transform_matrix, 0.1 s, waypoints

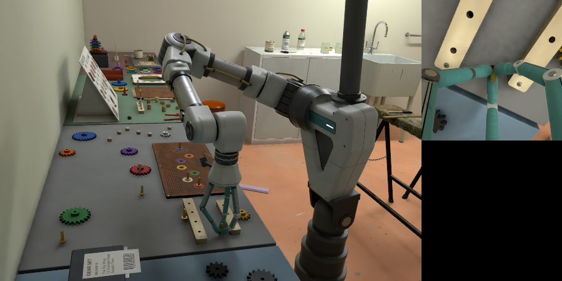R 373 4 22, 0 0 -100, -99 13 0, 4, tips 0 -6 199, 8 5 199, -7 5 199. Base. Camera 741 794 625, -35 -86 -37, -93 36 6
matrix: -0.131 -0.991 -0.002 0.373 -0.991 0.131 -0.002 0.004 0.003 0.002 -1.000 0.022; gripper: 0.004; thumb: 0.000 -0.006 0.199; index: 0.008 0.005 0.199; middle: -0.007 0.005 0.199
base: 0.000 0.000 0.000

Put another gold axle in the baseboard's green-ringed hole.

matrix: -0.132 -0.991 -0.008 0.373 -0.991 0.132 -0.012 0.004 0.013 0.006 -1.000 0.022; gripper: 0.000; thumb: 0.000 -0.001 0.197; index: 0.002 0.001 0.197; middle: -0.001 0.001 0.197
